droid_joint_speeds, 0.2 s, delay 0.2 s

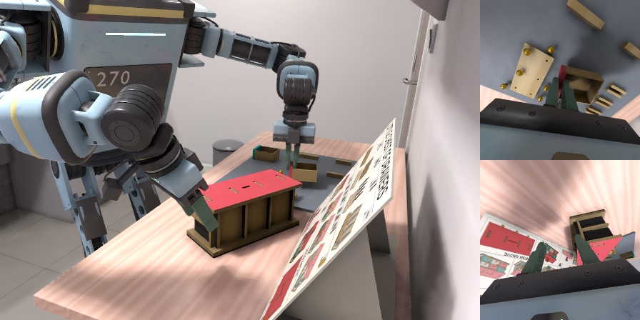R joints 88 36 -66 75 -88 74 130, 600 -175 126, 7 49 -87, -99 14 0, 57. L joints 92 54 -87 107 75 -81 -2, 461 280 66, 0 0 -100, 82 57 0, 7. Torso joints 445. Base. Camera 1037 -539 426, -65 68 -33, 72 70 3

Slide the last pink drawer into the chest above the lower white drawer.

[0.00, 0.00, 0.00, 0.00, 0.00, 0.00, 0.00, 0.48, 0.22, -0.23, 0.15, 0.30, 0.19, -0.35, 0.07, 0.96, 0.000, 0.000, 0.000, 0.00]
